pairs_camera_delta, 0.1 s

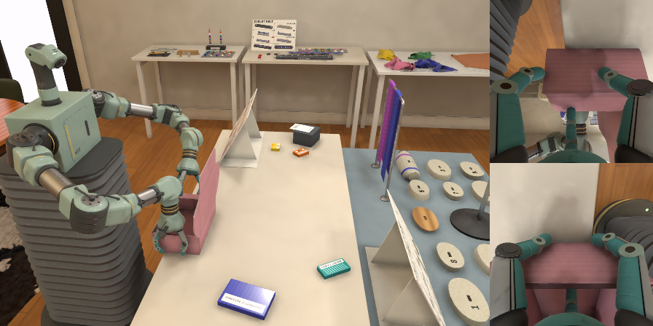R -250 297 1379, 1 90 43, -77 -27 58, 70, tips 0 -43 146, 37 22 146, -37 22 146. L -241 129 1567, -8 97 -24, 92 16 35, 93, tips 0 54 146, 47 -27 146, -48 -28 147. Base. Camera 942, -2 -87 -48

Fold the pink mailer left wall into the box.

R: position x=-1 y=+9 z=+6 rotation rx=-1.6 ry=-0.2 rz=+0.6 grip=+19 thumb thumb_x=+0 thumb_y=+1 thumb_z=+0 index index_x=+0 index_y=+0 index_z=+0 middle middle_x=-26 middle_y=+11 middle_z=+0 | L: position x=+1 y=+1 z=+1 rotation rx=+0.8 ry=+0.0 rz=-0.1 grip=+1 thumb thumb_x=+0 thumb_y=+0 thumb_z=+0 index index_x=+0 index_y=+0 index_z=+0 middle middle_x=+0 middle_y=+0 middle_z=+0 | base forward=+0 left=+0 turn_left=+0.0
